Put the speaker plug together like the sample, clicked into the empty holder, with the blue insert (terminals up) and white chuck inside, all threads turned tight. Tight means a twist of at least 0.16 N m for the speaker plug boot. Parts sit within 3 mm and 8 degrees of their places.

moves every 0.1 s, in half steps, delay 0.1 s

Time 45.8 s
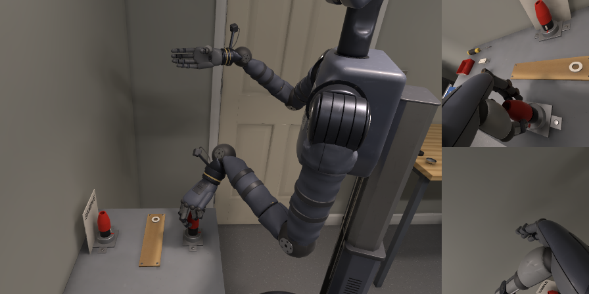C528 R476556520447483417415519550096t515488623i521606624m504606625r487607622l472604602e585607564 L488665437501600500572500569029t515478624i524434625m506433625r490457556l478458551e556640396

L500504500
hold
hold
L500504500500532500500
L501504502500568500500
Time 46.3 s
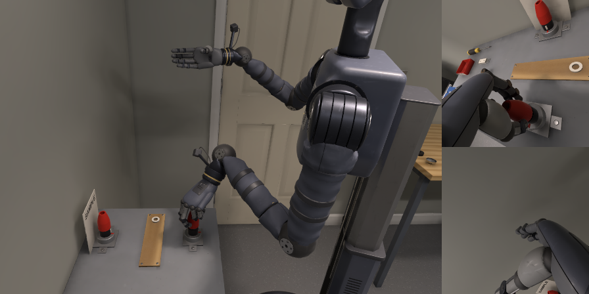C528 R476556520447483417415519550096t515488623i521606624m504606625r487607622l472604602e585607564 L488665437500600500572500569029t515478624i524434626m506434625r490457556l478458551e556640396

L501504502500592500500e482494388
L501504502499602498500
L501504502499606498500
L503504501500608500500e446454370
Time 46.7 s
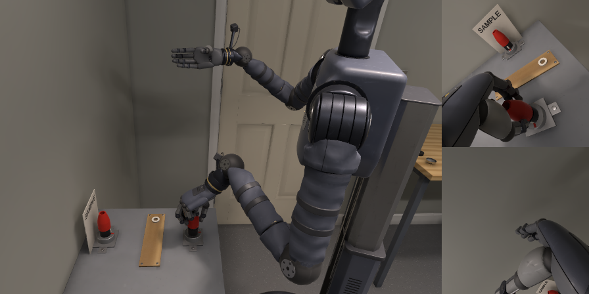C528 R476556520447483417415519550096t515488623i521606624m504606625r487607622l472604602e585607564 L488665437500600499600500508029t516478624i524434626m506434625r490457556l478458551e553639375

L503504501500608500500
L504504501502608499500
L504504501501608497500
L504504501501608497500t500483496m500507498
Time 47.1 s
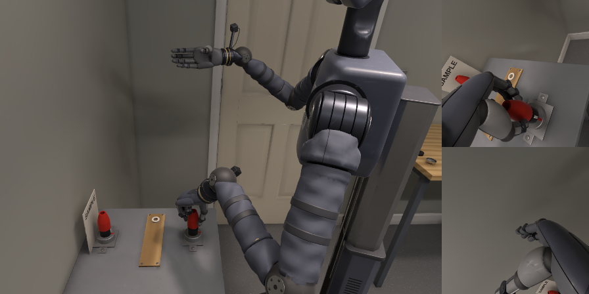C528 R476556520447483417415519550096t515488623i521606624m504606625r487607622l472604602e585607564 L488665437499600499576500436029t516478624i524433626m506434625r490457556l478458551e540628351

L504504499501606497500
L503504497502602499500
L503502497500600500500
L503504497499602498500e437472526
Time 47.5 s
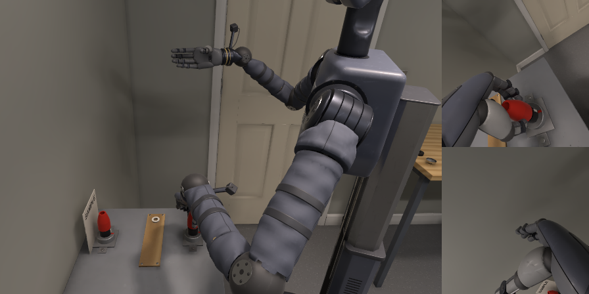C528 R476556520447483417415519550096t515488623i521606624m504606625r487607622l472604602e585607564 L488665438498600500511500401029t515478624i524433626m506433625r490457556l478458551e521612340

L503504497499604498500
L503502495499606498500
L501502496499608498500
L501502496499610498500
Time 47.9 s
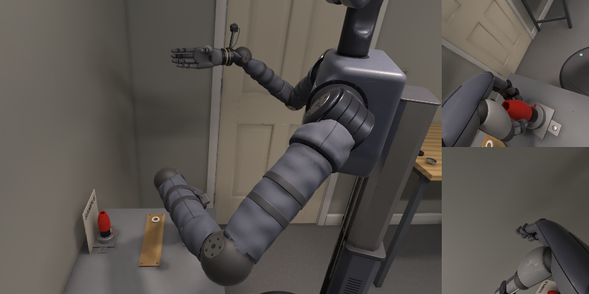C528 R476556520447483417415519550096t515488623i521606624m504606625r487607622l472604602e585607564 L489665437499600500441500420029t515477624i524433626m506433626r490457556l478458551e509608348

L501502496500608500500
L501502496500608500500
L501502496498606501500
L499502496498606501500
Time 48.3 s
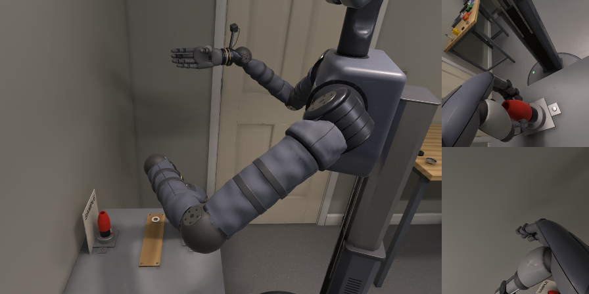C528 R476556520447483417415519550096t515488623i521606624m504606625r487607622l472604602e585607564 L489665437500600502401500486029t515478624i524433626m506433626r490457556l478458551e498607365

L499502498498606501500e454458573
L500502500498606501500e444428570
L497502499498600501500e451424564
L497502499500588500500e465438555
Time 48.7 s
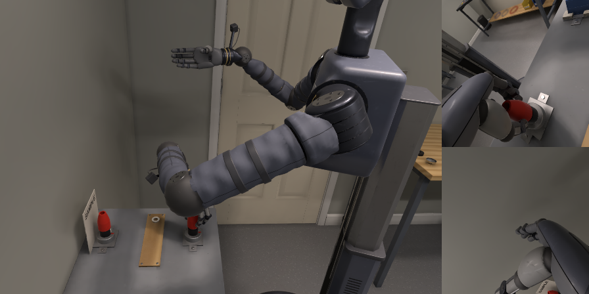C528 R476556520447483417415519550096t515488623i521606624m504606625r487607622l472604602e585607564 L489665437500600501419500559029t515478624i524434626m506433625r490457556l478458551e488598380

L497500499500558500500
hold
hold
L499502498500500500500t502485497i499508498m500507498
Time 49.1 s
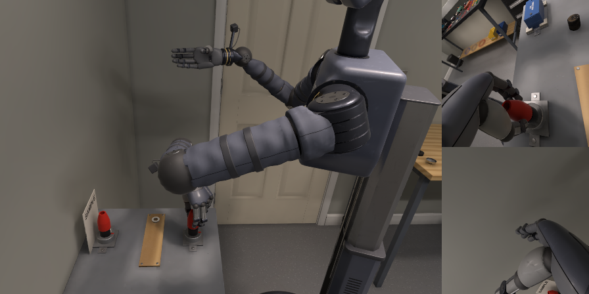C528 R476556520447483417415519550096t515488623i521606624m504606625r487607622l472604602e585607564 L489665437501600500444500583029t515478624i524434626m506433625r490457556l478458551e484590387

Lt501494499i500503499m500503499
Lt500501500i500499500m500499500
Lt500502500i500498500m500498500
Lt500503500i500497500m500497500
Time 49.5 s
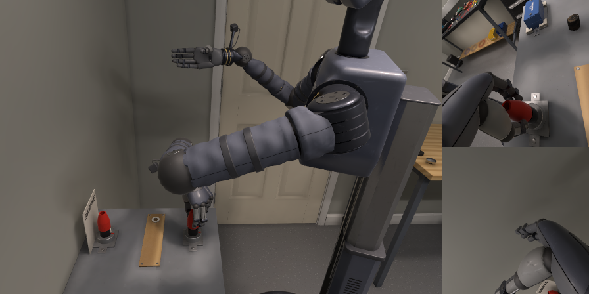C528 R476556520447483417415519550096t515488623i521606624m504606625r487607622l472604602e585607564 L489665437501600500444500583032t515480624i524433626m506432626r490457556l478458551e484590388

Lt500503500i500496500m500496500
Lt500506500i500491500m500492500r500501504l501502502
Lt500503500l501502503
Lt501500500i500496500r500502507l501502506
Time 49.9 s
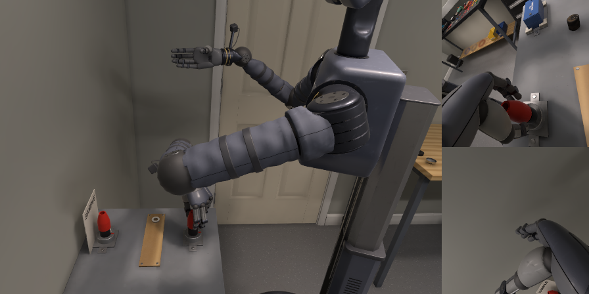C528 R476556520447483417415519550096t515488623i521606624m504606625r487607622l472604602e585607564 L488666436501600500444500583044t514484624i524425626m506426626r490458558l478459552e484590387

hold
L500500500500498500500r500499503l500501503
L500500500500470500500r500500502l500500502e501500489
L501500502500432500500r500500502
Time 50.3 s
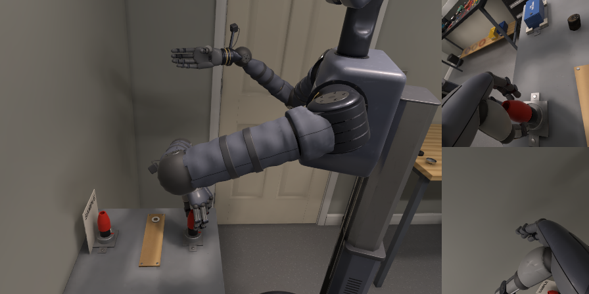C528 R476556520447483417415519550096t515488623i521606624m504606625r487607622l472604602e585607564 L489666437501600500442500581045t515483624i524423626m506423626r490459563l478461557e484590387

L500500500500404500500r500501502l501500502
L502500499502392499500e512514433
L501500497502388499500l500500501
L502498499500386500500
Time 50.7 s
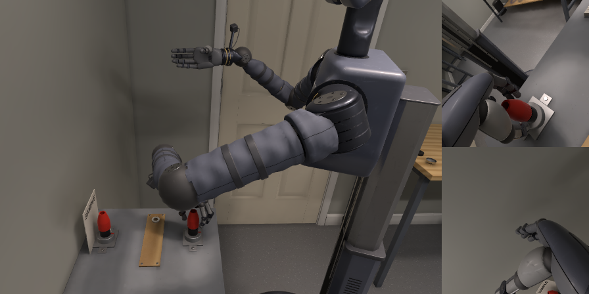C528 R476556520447483417415519550096t515488623i521606624m504606625r487607622l472604602e585607564 L489666437500600501403500524045t515483624i524423626m506423626r490459566l479461559e486592378

L500498500500386500500e531506406
L500498500502386499500
L500500500502386499500
L500500500501386502500e543490411
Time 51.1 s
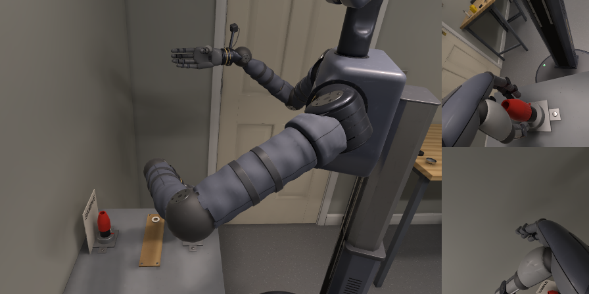C528 R476556520447483417415519550096t515488623i521606624m504606625r487607622l472604602e585607564 L489665437500600500417500444045t515483624i524423626m506423626r490460566l478461560e492594359

L500498500501394502500
L503498501503404501500
L503500503502412499500e549518449
L503498503502414499500e569552459
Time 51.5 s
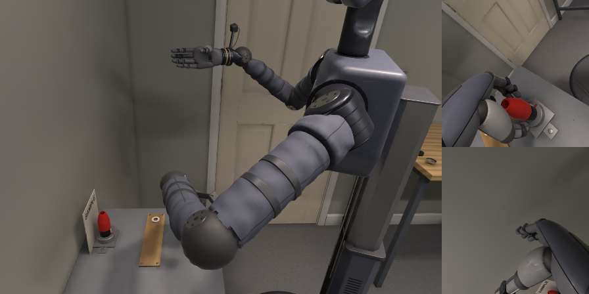C528 R476556520447483417415519550096t515488623i521606624m504606625r487607622l472604602e585607564 L488665437499600499478499402045t515483624i524423626m506423626r490460566l478461560e501592344

L502498499502412499500e585574471
L501500497501408502500
L499500498499402503500e575574506
L498500501500398500500
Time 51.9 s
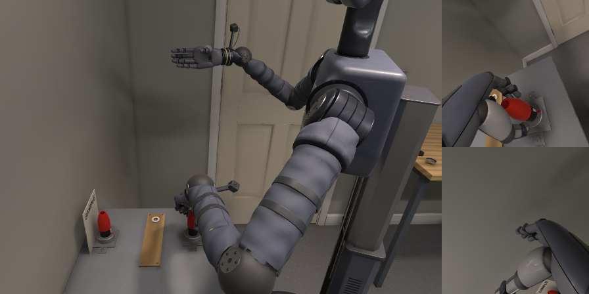C528 R476556520447483417415519550096t515488623i521606624m504606625r487607622l472604602e585607564 L489665437500600500542500409045t515483624i524423626m506423626r490460566l478461560e516605338

L498500501500392500500
L501500502498386501500
L503500501498384501500
L503500501498384501500e558582618
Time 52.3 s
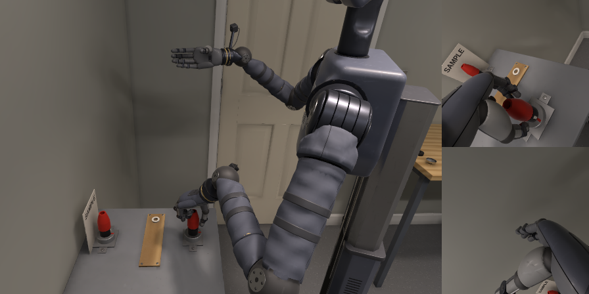C528 R476556520447483417415519550096t515488623i521606624m504606625r487607622l472604602e585607564 L488665437501600501594500467045t515483624i524423626m506423626r490460566l478461560e531623348

L503500501498384501500
L503500501498390501500
L505500503497404499500e526530616
L503500503497420499500e535520611
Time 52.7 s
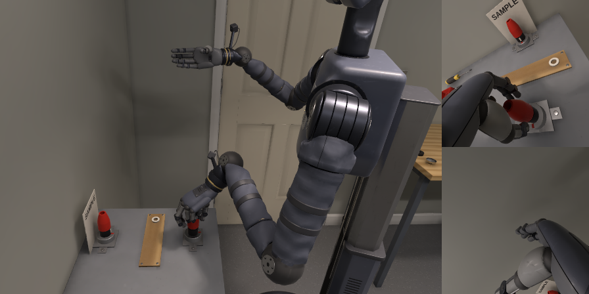C528 R476556520447483417415519550096t515488623i521606624m504606625r487607622l472604602e585607564 L488665436499600501589500546045t515483624i524423626m506423626r490460566l478461560e542637373

L503498503497450499500e539514582
L505500503
hold
hold
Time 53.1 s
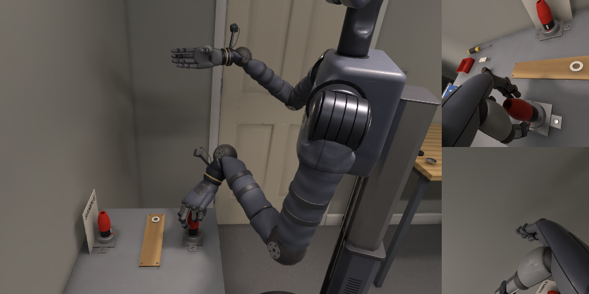C528 R476556520447483417415519550096t515488623i521606624m504606625r487607622l472604602e585607564 L489665437500600500571500570045t515483624i524423626m506423626r490460566l478461560e548640389

Lt500497500i500505500m500504500
Lt500495500i500506500m500506500
Li500507500
Lt500496500i500507500m500506500
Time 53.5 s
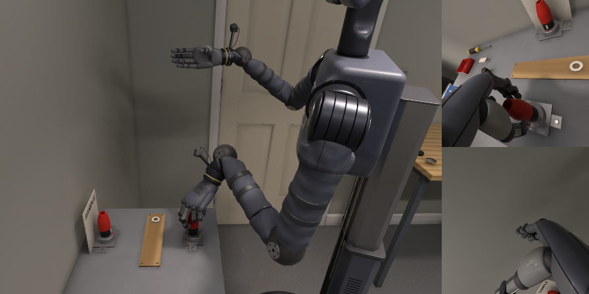C528 R476556520447483417415519550096t515488623i521606624m504606625r487607622l472604602e585607564 L489665437500600500572500570037t515480624i524428626m506427626r490460566l478461560e548640389

Lt500496500i500502500m500506500
Lm500506500
Lt500498500i499505499m500502499
Lt500492498i499509498m500504498r500500498l501500498
L500500500500504500500t500488497i499510498m500505497r500500497
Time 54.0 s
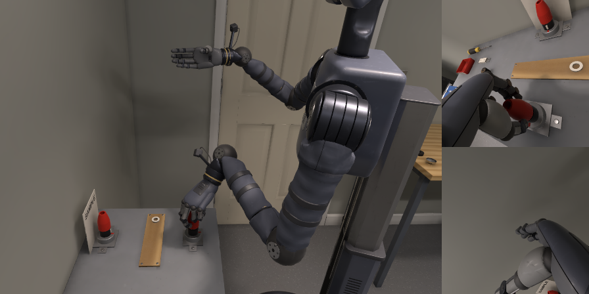C528 R476556520447483417415519550096t515488623i521606624m504606625r487607622l472604602e585607564 L489665437500600500572500570032t515478625i524431626m507432626r490460566l478461560e548640389

L500500500500530500500t501487497m499507498l501499497
L502500499500562500500t501486497i498510498m499506498r500500497
L502500499500586500500t501485497m500507498r500500497l501500497
L501500497500598500500i499510497l500500498e468470380
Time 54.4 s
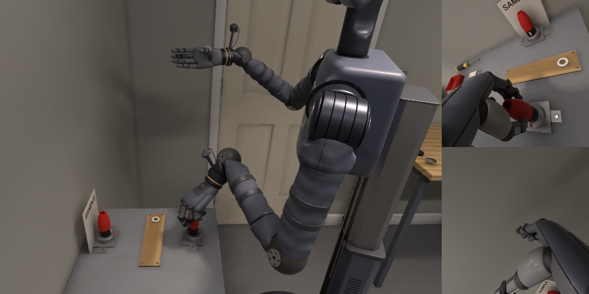C528 R476556520447483417415519550096t515488623i521606624m504606625r487607622l472604602e585607564 L488665437500600500589500545030t516477624i524431626m506432625r490459562l479460556e547639382

L499500498500604500500t501484496i499511497m500507497r500500497l500500498
L500500500502606499500l500500498
L502500499502608499500t500484496r500499497l500499498
L502500499502608499500l500499498e429416401
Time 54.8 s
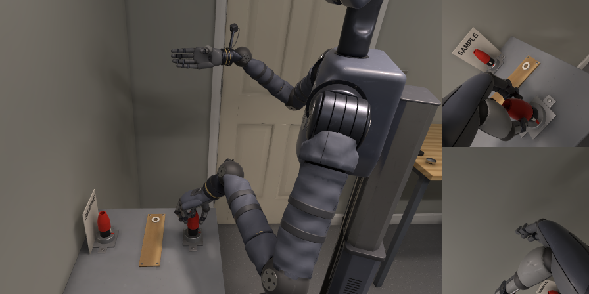C528 R476556520447483417415519550096t515488623i521606624m504606625r487607622l472604602e585607564 L488665437500600500596500471029t516476624i524432626m506432625r490460559l479460553e540631357

L502500499499606498500
L502500499499604498500r500499499l500499499
L501500497501600497500
L501500497502596499500
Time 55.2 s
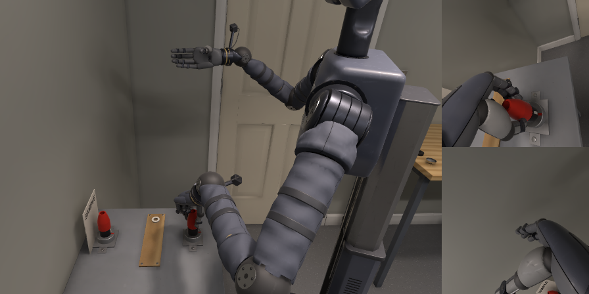C528 R475556520447483417415519550096t515488623i521606624m504606625r487607622l472604602e585607564 L488665437500600499548499413029t515476624i524431626m506432625r490458557l478459552e524614340

L501500497502594499500r500499499l500499499e424434505
L499500498501594497500e419436523
L499500498499598498500
L499500498499602498500
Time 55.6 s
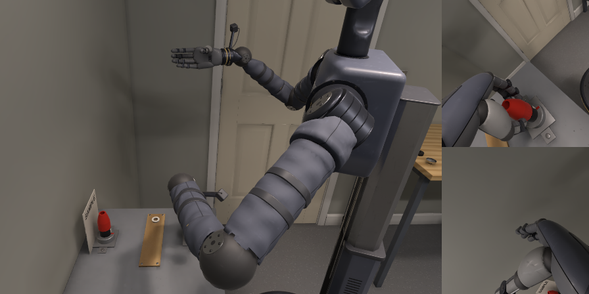C528 R476556520447483417415519550096t515488623i521606624m504606625r487607622l472604602e585607564 L488665437500600500482500402029t515476624i524431626m506432625r490457556l478458551e508600340

L499500498499606498500
L499500498500608500500
L499500498500608500500e452498587
L500500500500606500500
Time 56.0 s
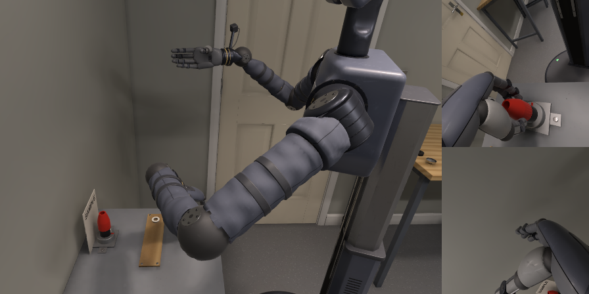C528 R476556520447483417415519550096t515488623i521606624m504606625r487607622l472604602e585607564 L488665437500600500424500435029t515476624i524431626m506432625r490457556l478458551e498599354

L500500500498606501500
L500500500498606501500
L502500499498606501500e473486582
L501500497500604500500
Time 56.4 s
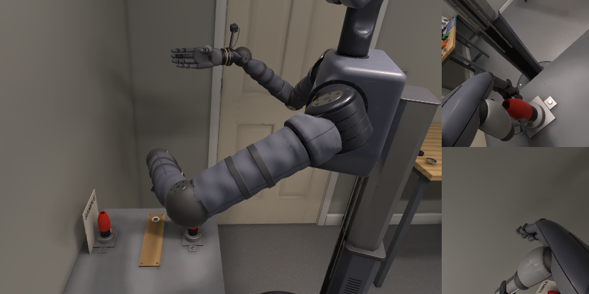C528 R476556520447483417415519550096t515488623i521606624m504606625r487607622l472604602e585607564 L488665437500600500400500507029t515476624i524432626m506432625r490457556l478458551e490598372

L500500500500602500500e478472564
L500500500500594500500e474456558
L500500500500572500500e476452545
L500500500500536500500
